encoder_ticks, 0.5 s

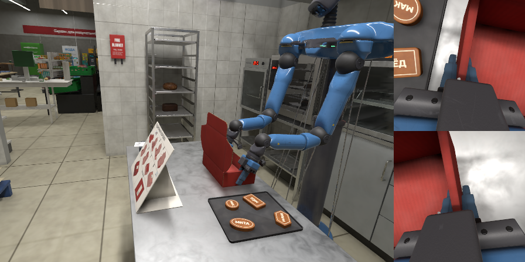R joints -21 14 79 -10 -66 21, 595 -54 851, 49 1 -87, 3 -100 0, 13. L joints -3 7 88 -3 -65 5, 586 201 851, 50 2 -87, 3 -100 0, 13. Torso joints 747. Base. Camera 1085 1063 1398, -30 -91 -30, -95 30 4
1808,2203,2947,1932,1302,2290,13,2017,2125,3047,2018,1308,2106,13,747,0,0,2048

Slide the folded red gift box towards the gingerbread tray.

1807,2197,2955,1931,1306,2288,0,2016,2126,3048,2018,1301,2107,0,747,62,-3,2033
